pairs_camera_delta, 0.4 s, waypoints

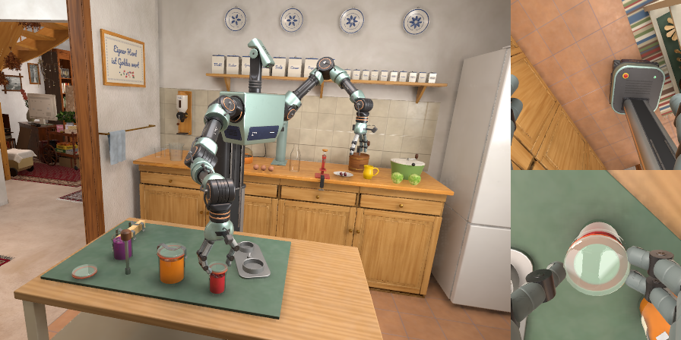R -113 286 943, -6 97 25, -86 8 -51, 50, tips 0 -34 145, 12 34 146, -12 33 147. L 535 -101 1628, -5 97 23, -66 14 -74, 126, tips 0 75 145, 12 -74 147, -12 -74 147. Base. Camera 604, 5 -97 -24

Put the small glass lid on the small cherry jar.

R: position x=+0 y=+4 z=+1 rotation rx=-0.1 ry=+0.0 rz=+0.1 grip=-15 thumb thumb_x=+0 thumb_y=+12 thumb_z=-2 index index_x=+0 index_y=-8 index_z=-1 middle middle_x=+0 middle_y=-9 middle_z=-1 | L: position x=+0 y=+0 z=+0 | base forward=+0 left=+0 turn_left=+0.0
